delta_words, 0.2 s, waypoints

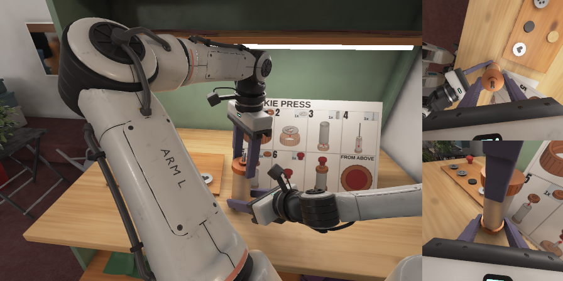R 85 471 452, -46 58 67, 83 0 56, 63. L 85 350 453, 0 100 -1, -36 1 93, 61. Base. Camera 492, 0 51 86, 100 1 0

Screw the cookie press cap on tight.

R right 0 close 10 L right 0 tipaway 1 cw 2 close 7 B500500500
